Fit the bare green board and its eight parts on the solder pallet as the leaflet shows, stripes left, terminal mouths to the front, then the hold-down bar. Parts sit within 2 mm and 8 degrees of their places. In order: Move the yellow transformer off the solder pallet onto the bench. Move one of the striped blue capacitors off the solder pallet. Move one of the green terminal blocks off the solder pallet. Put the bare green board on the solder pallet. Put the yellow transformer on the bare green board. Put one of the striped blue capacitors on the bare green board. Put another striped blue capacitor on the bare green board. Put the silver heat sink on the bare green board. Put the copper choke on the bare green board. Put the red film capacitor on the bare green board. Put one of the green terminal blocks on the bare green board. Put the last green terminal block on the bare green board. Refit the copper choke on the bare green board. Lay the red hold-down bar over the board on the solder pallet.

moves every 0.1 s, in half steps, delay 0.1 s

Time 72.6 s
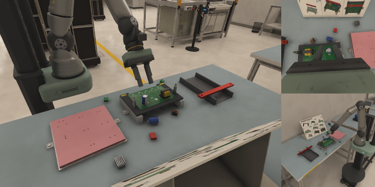C534 R506582384532579447415499447035e435469446

R546490500490462508500
R558486502485450511500
R568484507481440513500
R576484513478428516500e521508493
R577486517473420520500e522508491
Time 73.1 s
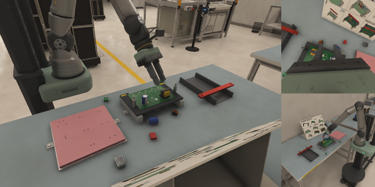C534 R521579385547576455448483417035e439470446

R576488521467412521500e526510489
R573490529464404525500e528512489
R563496530463398527500e529512486
R551504532461392528500
R537510528459388528500
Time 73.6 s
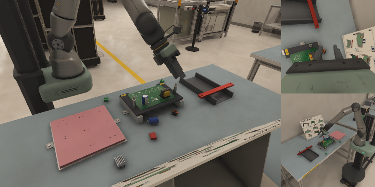C534 R540577392559578479536451421035e447473443

R520518521459388530500
R502524514460386532500
R487526504463388533500e530520469
R472524490467390534500e527520466
R459522478471392535500e527520466
